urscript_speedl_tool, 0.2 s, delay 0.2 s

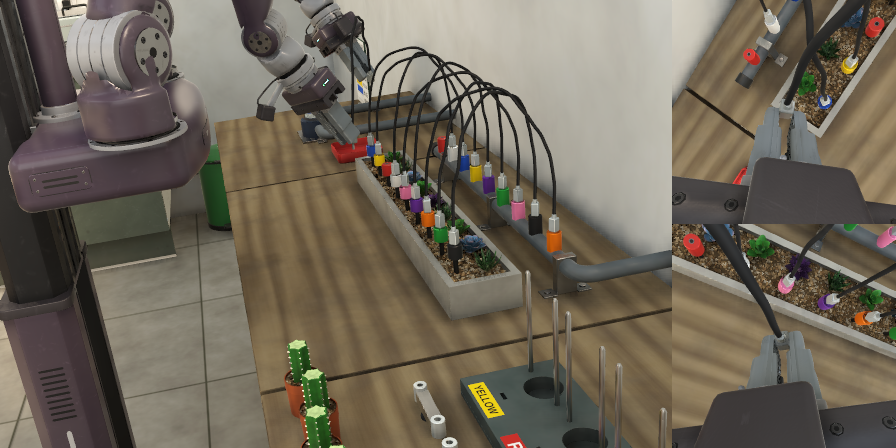R -27 378 1341, 50 86 14, 63 -25 -73, 11. L 18 349 1698, 47 84 -28, -79 26 -55, 11. Base. Camera 589, -5 37 93, 99 12 0

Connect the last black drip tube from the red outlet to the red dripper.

speedl(in_tool([0.102, -0.104, 0.078, 0.02, 0.24, 0.36]), a=5) # right
rq_move(255) # right
speedl(in_tool([0.024, -0.079, 0.104, 0.15, 0.19, -0.63]), a=5) # left
rq_move(255) # left
set_base([0.000, 0.000, 0.00])
